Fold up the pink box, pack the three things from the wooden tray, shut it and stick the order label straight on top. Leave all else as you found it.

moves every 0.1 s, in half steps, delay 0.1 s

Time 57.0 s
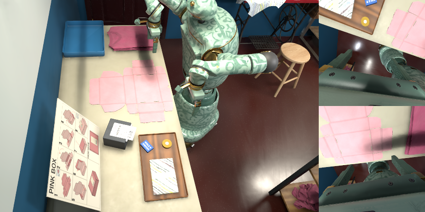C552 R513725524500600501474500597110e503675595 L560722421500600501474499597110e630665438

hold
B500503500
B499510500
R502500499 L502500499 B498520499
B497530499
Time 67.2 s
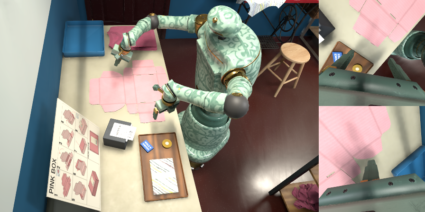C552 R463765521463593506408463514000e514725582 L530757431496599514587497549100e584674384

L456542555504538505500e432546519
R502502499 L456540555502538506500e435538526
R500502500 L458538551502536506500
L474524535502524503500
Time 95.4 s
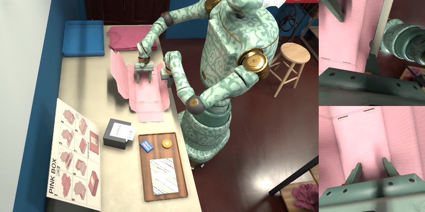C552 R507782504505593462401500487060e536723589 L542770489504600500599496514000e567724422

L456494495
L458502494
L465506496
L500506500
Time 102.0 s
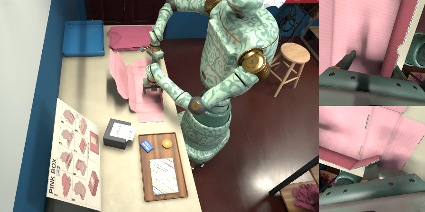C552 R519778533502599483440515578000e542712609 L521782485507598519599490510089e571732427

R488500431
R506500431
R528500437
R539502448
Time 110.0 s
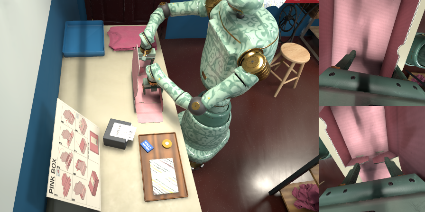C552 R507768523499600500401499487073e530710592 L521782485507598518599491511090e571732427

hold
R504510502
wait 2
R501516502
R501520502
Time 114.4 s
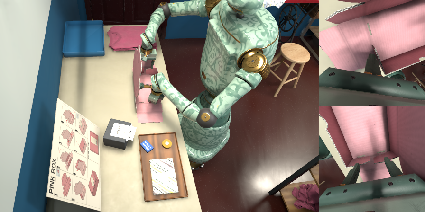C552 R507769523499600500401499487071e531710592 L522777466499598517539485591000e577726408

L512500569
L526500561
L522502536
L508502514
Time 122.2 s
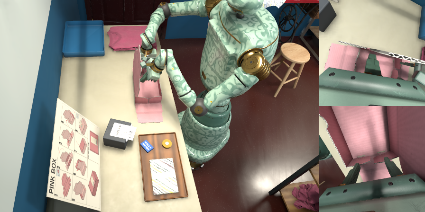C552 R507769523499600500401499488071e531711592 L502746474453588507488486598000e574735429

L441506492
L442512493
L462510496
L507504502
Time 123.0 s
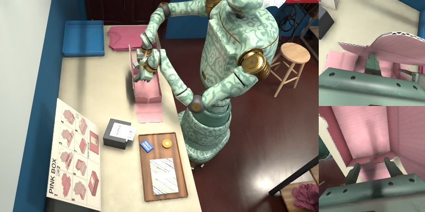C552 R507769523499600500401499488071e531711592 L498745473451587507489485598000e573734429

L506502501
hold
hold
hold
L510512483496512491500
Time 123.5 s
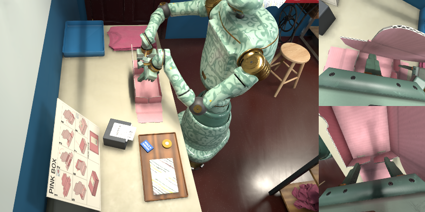C552 R507769523499600500401499488071e531711592 L500745473452587507488486598000e573734429

L521524464491524482500
L526530455488530477500
L526530455488532477500
L526530455488532477500
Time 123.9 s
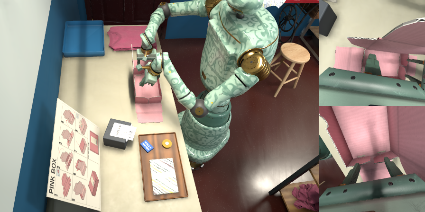C552 R507769523500600500401499488071e531711592 L503749468462592509501491600000e574734424

L526530455488530477500
L525528456488530477500
L525530454488530477500e505490476
L530536443486526475500e508492474
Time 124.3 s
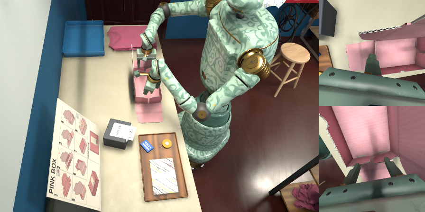C552 R507769523500600500401500488071e531711592 L510755457481598507525498597000e576731416

L532544433487518472500e511484462
L526548428489498478500e514482455
L517546430489478486500
L512544439492466493500
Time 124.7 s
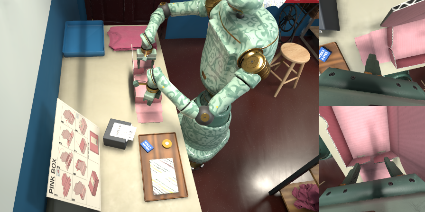C552 R507769523500600500401500488071e531711592 L516764443498600500531501595000e579729408

L506536451495462496500
L504534455497460500500
L502538459496460501500
L502556466496466501500
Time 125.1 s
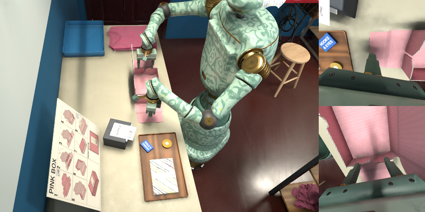C552 R507769523500600500401500488071e531711592 L518771434500600496508504600000e582730406

L501566474496474501500
L499550486498484501500
hold
hold
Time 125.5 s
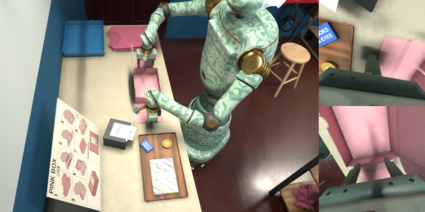C552 R507769523500600500401500488071e531711592 L519782428501600493488507599000e586734407

hold
L498502501
hold
L503504500
L506504501
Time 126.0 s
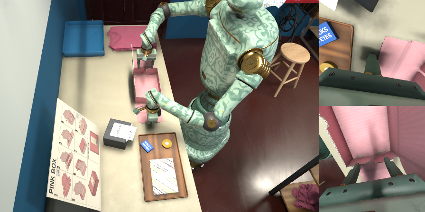C552 R507769523500600500401500488071e531711592 L519782428501600493488507599000e586734407

L506508501
L501510502
L500512500e503510508
L497500500e500500500
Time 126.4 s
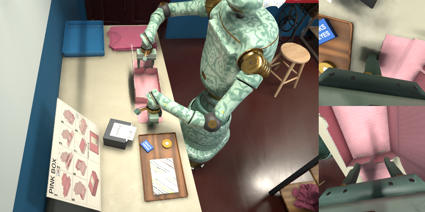C552 R507769523500600500401500488071e531711592 L520783428501600493488507599000e587734406

hold
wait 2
L498502501
hold
hold
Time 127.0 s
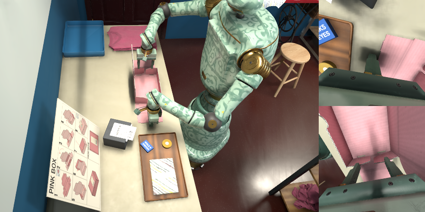C552 R507769523500600500401500488071e531711592 L520783428501600493488507599000e587734407

L498502504
L499500508
L498500511
L497500512
L496502511
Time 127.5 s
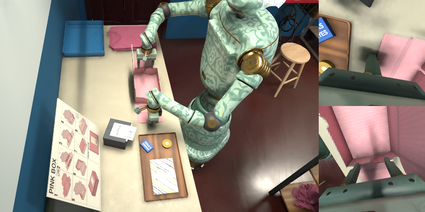C552 R507769523500600500401500488071e531711592 L520783430501600493488507599000e587735407

L497502512
L498502511
L497500500
hold
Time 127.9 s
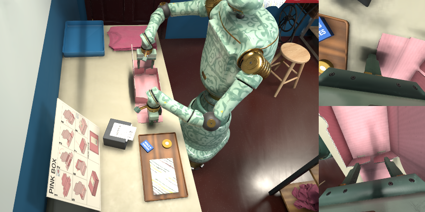C552 R507769523500600500401500488071e531710592 L520783431501600492488508599000e586735408

hold
L498502501
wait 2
L499502506
L500500510
L498490511505500506500
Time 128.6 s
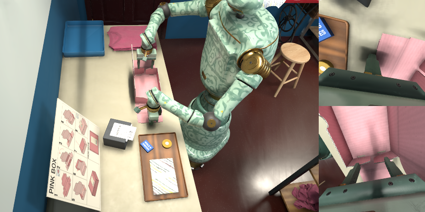C552 R507769523500600500401500487071e531710592 L520783431501600493488507599000e586735408

L500480513514500515500
L498476514521500522500
L498478514527500522500
L496478515530500520500
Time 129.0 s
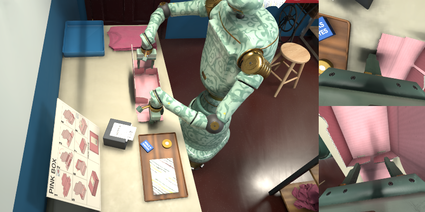C552 R507769523500600500401500487071e531710592 L520780431490599502487497599000e593736403

L498478517532500516500
L498480517534500512500
L498484517539500508500
L498484517540502507500
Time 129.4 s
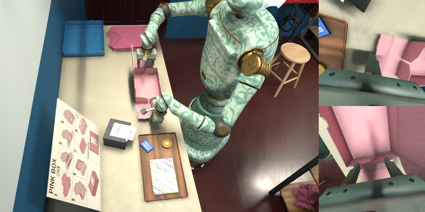C552 R507769523500600500401500487071e531710592 L520775433479595523488474596000e600737400

L498486517540502507500
L498488517541500504500e520516507
L498490517541500504500
L496494521541500504500
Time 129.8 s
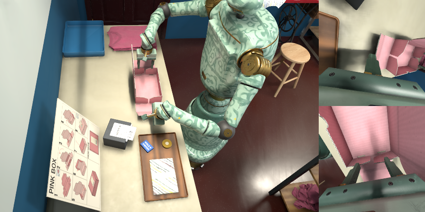C552 R507769523500600500401500487071e531711592 L519772436475584549489447584000e604739400

L496498525539500506500
L495512534531500504500
L494528539520502503500
L493544538499502498500
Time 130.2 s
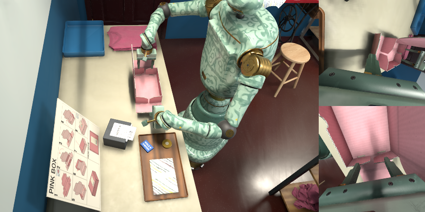C552 R507769523500600500401500487071e531711592 L519773441472568567491428569000e606743404

L493546530483500498500
L494516532489500498500
L495484536504500499500
L492464543516500501500
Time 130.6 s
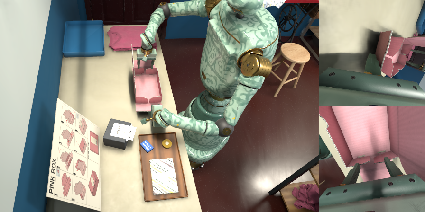C552 R507769523500600500401500487071e530711592 L518778447473572564491432573000e604744407

L491468554520500503500e495512524
L490476563517500502500e493516530
L492488556510500500500
L496510515
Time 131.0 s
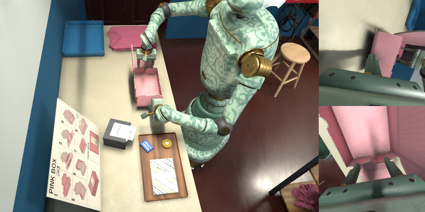C552 R507769523500600500401500487071e530711592 L517770456472564572492424564000e603746410

L501530472
L505522446
L506496448
L502482463
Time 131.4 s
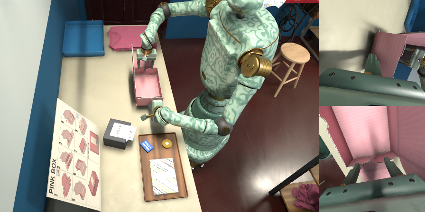C552 R507769523500600500401500487071e531711592 L517773451472563573492423564000e604745408

hold
hold
hold
L495504524500500500540
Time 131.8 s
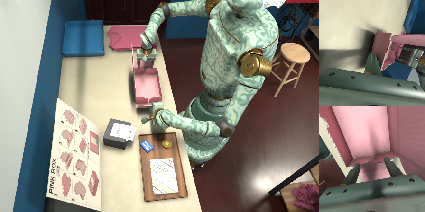C552 R507769523500600500401500487071e531711592 L518770447472563572492424564000e605744405

L495506546500500500540
L493504560500500500535e492516533
L491500562
L493496560
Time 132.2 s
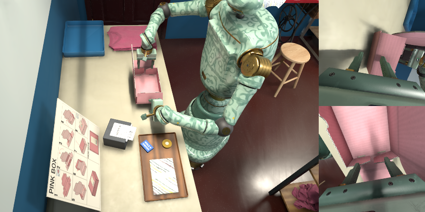C552 R507769523500600500401500487071e531710592 L517770455472563572492423564050e604746411

L492494559494498499500
L491496554486496501500
L489496546476492505500
L488500531472490509500
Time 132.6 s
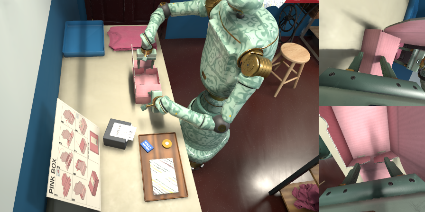C552 R507769523500600500401500487071e531710592 L516769466470568567491428569050e601747414

L484502519468488511500
L482506506468488514500
L481506502468488514500
R501520502 L483508500468488514500
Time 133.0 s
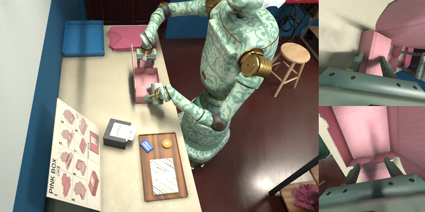C552 R507769523500600500401500487071e531710592 L513769469460576551491442581050e600748417

R502516503 L482506499465488514500
R501512502 L483508498465490514500
R501510502 L485508496465492514500
L488510497464494512500
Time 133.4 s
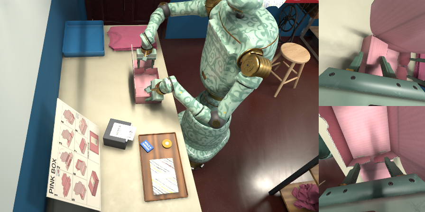C552 R507768523500600500401500487072e530710592 L510771469448582525489464593050e598749422

R501510502 L488512494464494512500
L491514492463496510500
L496518491463498508500
L494520489462498506500
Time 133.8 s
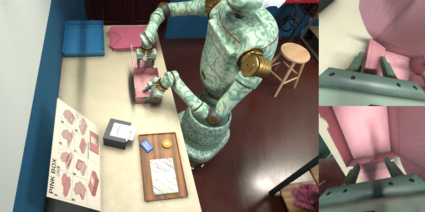C552 R507768523500600500401500487072e530710592 L508772468441580503489488599050e597750427

L494522489462498506500
L494522489462498506500
L497520490466500505500
L498514494477500502500
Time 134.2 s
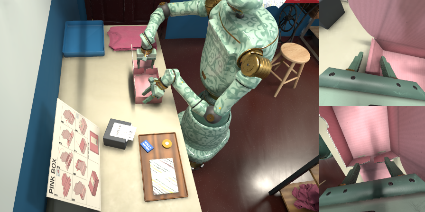C552 R507768523500600500401500487072e530710592 L507776466436575481488514598050e595750430

hold
L499504498
hold
L500502497500500500460
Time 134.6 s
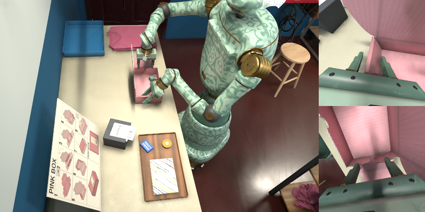C552 R507768523500600500401500487072e530710592 L507777466436573476488521597050e595750431

L500502497500500500460
L498500494500500500463
L499502496
R500510503
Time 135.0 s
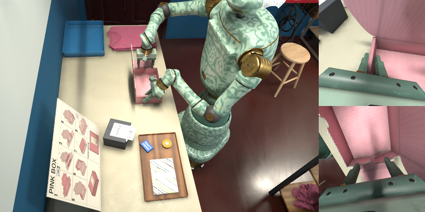C552 R507768523500600500401500487072e530710592 L507777465435573479489518598014e596750429

L499502498
hold
L499504498504496499500
L498504501516496501500
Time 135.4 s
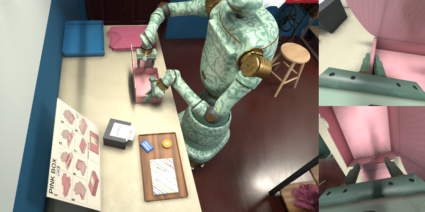C552 R507768523500600500401500487072e530710592 L507776465435573480489517598013e596750429

L498504501521498502500
L498502501520498503500
L498500501511498502500
hold
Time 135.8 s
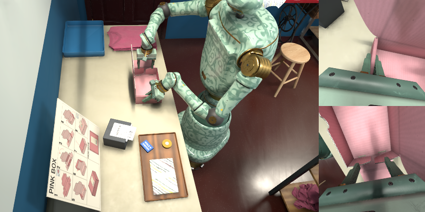C552 R507768523500600500401500487072e530710592 L507777465434574491488502599008e599751426

hold
hold
L500500503
L500506503
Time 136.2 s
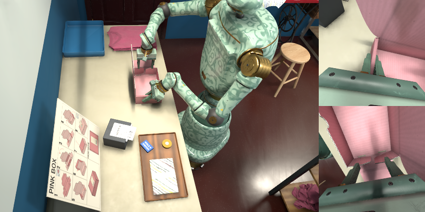C552 R507768523500600500401500487072e530710592 L507777465434574490487502599008e598751426

L500510503
L500514503
L500520503
L500526503
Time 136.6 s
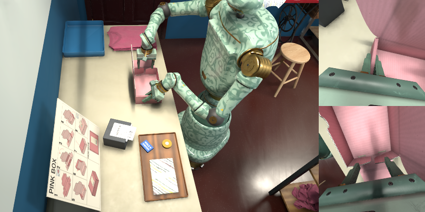C552 R507768523500600500401500487072e530710592 L507777465434574490487502599008e598751426

L500530503
L500532503
hold
L500532503
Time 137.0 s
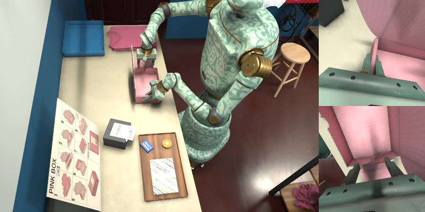C552 R508768523500600500401500487072e530710592 L507777465433574490487501599009e599751426

L500532503
hold
hold
hold
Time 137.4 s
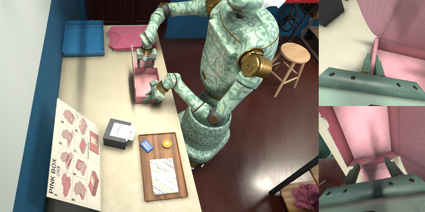C552 R508768523500600500401500487072e530710592 L507777465433574491487501599009e599751426

L500532503
hold
hold
L500532503
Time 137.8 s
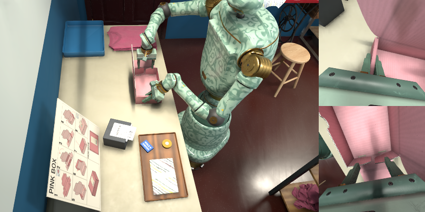C552 R508768523500600500401500488072e530710592 L507778465433574491487501599009e599751426

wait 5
R500490503501500502460 L500522503503500498540
R498474504501502502460 L501512502504500495540
R496472511500516500460 L503504500502500483540
R499484518500528500468 L511498502503500470540
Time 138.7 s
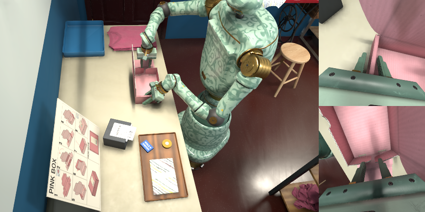C552 R507765524500600500401500489018e530708593 L507779465436576492487500599049e598751427

R499494526500536500500 L516502501502500463534
R496498528502538499500 L516506501501500462500
R498498527502538499500 L516506501503498460500
R498496527500538500500 L518504501503498460500
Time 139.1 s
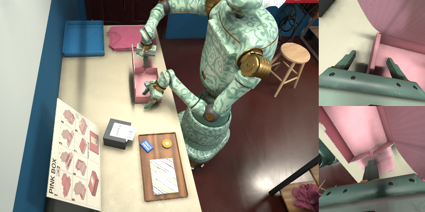C552 R506764529501600501401501515000e531705597 L510780466457590493488502599090e592750435

R498496527500536500500 L518502501503498460500e466488541
R498498527500536500500 L518504501503498460500
R498500527500538500500 L517502500503498460500
R498500527500538500500 L517502500502500463500
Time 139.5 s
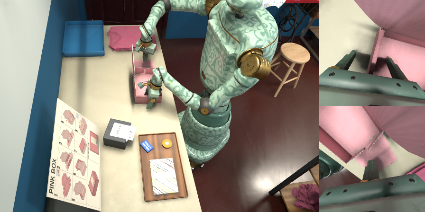C552 R506763535501600501409500540000e533703602 L514780466484599495487503599090e585747444

R498500527502536499500 L511504502500500477500
R498502527502536499500 L506510501
R497504530501538502500 L502514499499500498500
R498506531501536502500 L502514499
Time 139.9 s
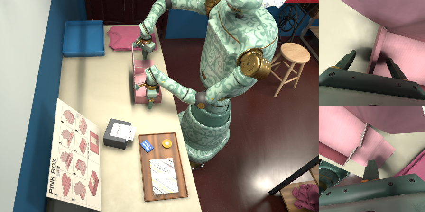C552 R505763540501600501423500564000e535702606 L515781466498600496488504599090e583746447

R497510532503536500500 L500508500
R497514532503536500500
R495516534503538500500
R495520536501538502500
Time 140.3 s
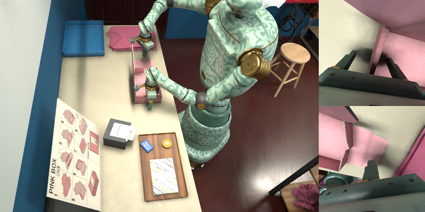C552 R504766547501600503442498582000e537701610 L515782466498600496488504599090e583746447

R496524538504536502500
R496528538504536502500
R496530538504536502500
R494536539504536502500
